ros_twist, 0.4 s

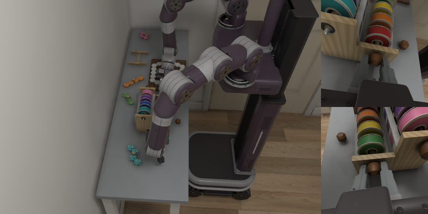R 365 55 55, 10 81 -58, 99 -1 16, 24. L 369 278 55, -2 -81 -59, -100 0 4, 24. Base. Camera 310 1069 1106, 5 -66 -75, -100 -7 0

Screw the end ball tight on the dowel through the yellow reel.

right_twist: {linear: {x: -0.001, y: 0.002, z: 0.000}, angular: {x: 0.01, y: 1.47, z: -0.01}}
right_gripper: {position: 0.019}
left_twist: {linear: {x: -0.002, y: -0.004, z: 0.001}, angular: {x: -0.01, y: -1.90, z: 0.01}}
left_gripper: {position: 0.019}
cmd_vel: {linear: {x: 0.000, y: 0.000}, angular: {z: 0.000}}
